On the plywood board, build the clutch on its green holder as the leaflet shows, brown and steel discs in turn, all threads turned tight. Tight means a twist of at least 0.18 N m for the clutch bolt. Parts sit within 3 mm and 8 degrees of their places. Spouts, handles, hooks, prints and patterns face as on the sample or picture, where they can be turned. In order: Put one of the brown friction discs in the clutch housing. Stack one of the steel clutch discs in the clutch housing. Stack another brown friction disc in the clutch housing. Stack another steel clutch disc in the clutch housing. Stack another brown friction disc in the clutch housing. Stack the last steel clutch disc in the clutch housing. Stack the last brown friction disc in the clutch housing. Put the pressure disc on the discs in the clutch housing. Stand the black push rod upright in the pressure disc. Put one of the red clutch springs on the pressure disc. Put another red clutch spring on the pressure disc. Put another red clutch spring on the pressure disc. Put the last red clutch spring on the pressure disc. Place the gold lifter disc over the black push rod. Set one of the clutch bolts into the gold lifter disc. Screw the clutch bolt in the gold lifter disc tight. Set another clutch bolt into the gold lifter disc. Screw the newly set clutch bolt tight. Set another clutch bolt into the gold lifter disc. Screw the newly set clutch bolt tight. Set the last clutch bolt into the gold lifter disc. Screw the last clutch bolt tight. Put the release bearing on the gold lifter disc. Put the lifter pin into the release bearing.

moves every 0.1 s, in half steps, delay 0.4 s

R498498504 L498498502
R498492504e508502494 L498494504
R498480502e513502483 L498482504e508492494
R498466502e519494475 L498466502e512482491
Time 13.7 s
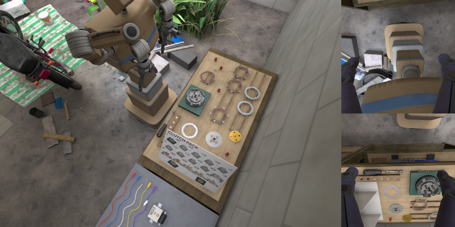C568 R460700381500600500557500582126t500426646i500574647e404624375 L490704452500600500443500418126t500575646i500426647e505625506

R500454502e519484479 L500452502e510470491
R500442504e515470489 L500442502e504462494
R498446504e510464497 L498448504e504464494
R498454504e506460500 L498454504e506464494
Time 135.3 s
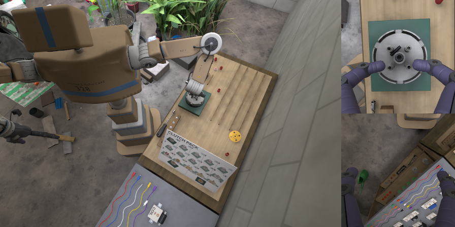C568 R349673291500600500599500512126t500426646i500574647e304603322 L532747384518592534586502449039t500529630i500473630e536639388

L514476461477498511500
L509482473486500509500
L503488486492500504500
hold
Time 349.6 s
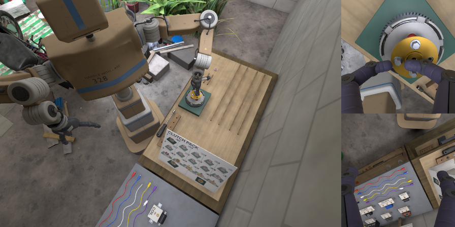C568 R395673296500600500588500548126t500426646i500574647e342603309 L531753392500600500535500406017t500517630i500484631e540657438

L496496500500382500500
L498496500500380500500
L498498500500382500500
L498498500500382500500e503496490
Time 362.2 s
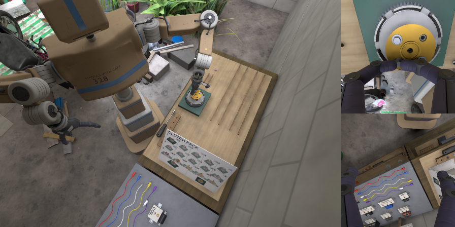C568 R395673296500600500588500548126t500426646i500574647e342603309 L532753393500600500439500421004t500511631i500491631e540656438

L496498500500558500500
L496498500500538500500
hold
hold
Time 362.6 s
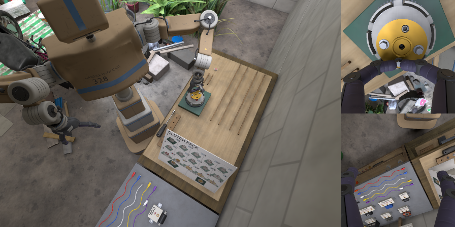C568 R395673296500600500588500548126t500426646i500574647e342603309 L532753392500600500410500457004t500511631i500491631e540656437

hold
Lt500489493i500518489
Lt500500501i500501500
Lt500502500i500498500
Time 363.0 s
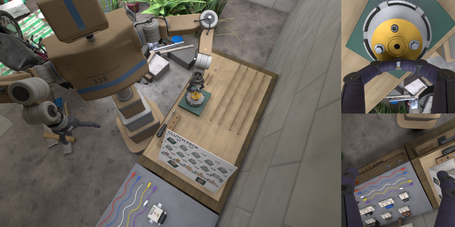C568 R395673296500600500588500548126t500426646i500574647e342603309 L532753392500600500401500484004t500511631i500490632e540656437

Lt500504500i500496500
Lt500511499i500489499
L498496502500500500500t500508499i500489499
L498496502t500504499i500493499
Li500498500
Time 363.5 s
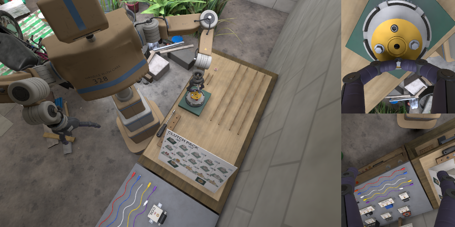C568 R395673296500600500588500548126t500426646i500574647e342603309 L532753392500600500401500484006t500512631i500490632e540656437

hold
hold
hold
hold
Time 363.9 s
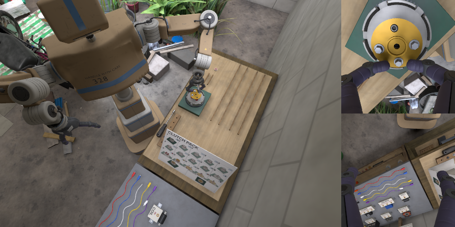C568 R395673296500600500588500548126t500426646i500574647e342603309 L532753392500600500401500484024t500521630i500480631e540656438

L496484500
L494472494e500486496
L481468477498498500500e501480474
L465470456498496500500
L450482435498492500500
L439498421498490500500
L435510416496488500500
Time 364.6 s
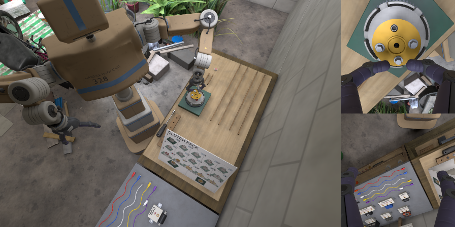C568 R395673296500600500588500548126t500426646i500574647e342603309 L531750392500600500401500484023t500520630i500480631e540655438

L435516416494488502500
L437522421494488502500
L437528419494486502500
L439530419494486500500
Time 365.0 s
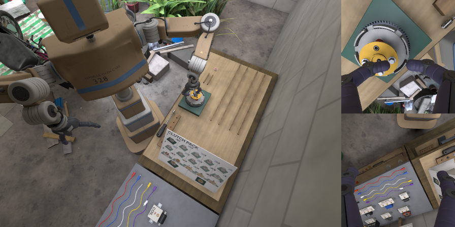C568 R395673296500600500588500548126t500426646i500574647e342603309 L524747382500600499402500480023t500520630i500480631e541652423

L439532419492486500500
L439532419492486500500
L441530421492488502500
L439530421494488502500e444526425
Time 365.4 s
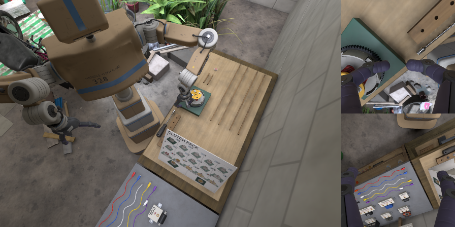C568 R395673296500600500588500548126t500426646i500574647e342603309 L510752362499600496405498470023t500520630i500480631e537655402

L442532423494488502500
L444530427494490500500
L452526437494492500500
L467522456
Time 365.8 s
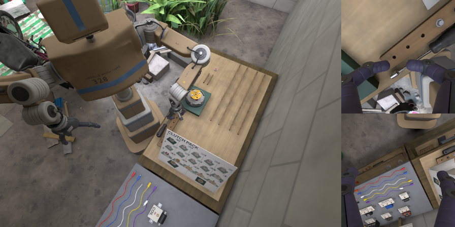C568 R395673296500600500588500548126t500426646i500574647e342603309 L497760345499600492408496461023t500520630i500480631e528662386

L481518475498498500500
L493510490
L498502500
hold
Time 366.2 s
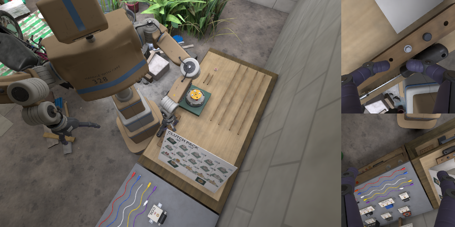C568 R395673296500600500588500548126t500426646i500574647e342603309 L486766329499599489411494454023t500520630i500480631e515668373

hold
hold
hold
hold
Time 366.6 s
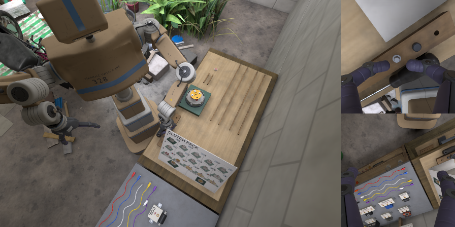C568 R395673296500600500588500548126t500426646i500574647e342603309 L483769325499599488412493454023t500520630i500480631e511670370

L502498504
hold
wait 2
L500508502
L502520502
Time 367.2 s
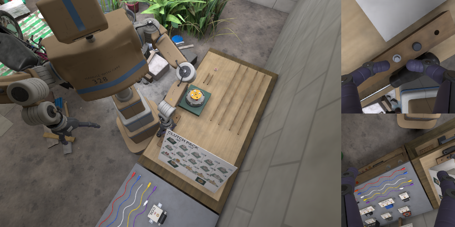C568 R395673296500600500588500548126t500426646i500574647e342603309 L483769326499599488412493454023t500520630i500480631e511670370

L502522502
L500516502
hold
L498502504
hold
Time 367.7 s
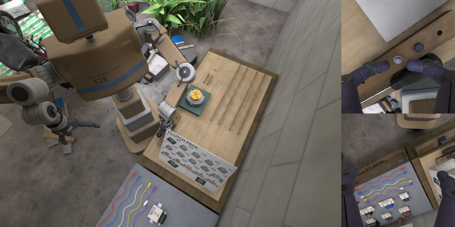C568 R395673296500600500588500548126t500426646i500574647e342603309 L484772326499599488412493454023t500520630i500480631e511672370

hold
L500498502t500494500i500505500
hold
hold
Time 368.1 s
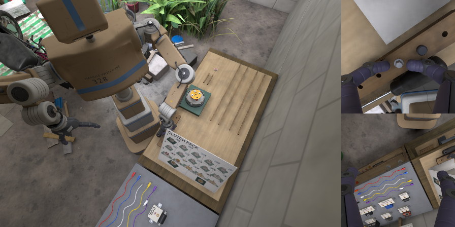C568 R395673296500600500588500548126t500426646i500574647e342603309 L484774326499599488412493454023t500520630i500481630e510673370

Lt500497500i500505500
Lt500498500i500504500
Lt500497500i500504500
Lt500501500i500501500
Lt500499498i500504498
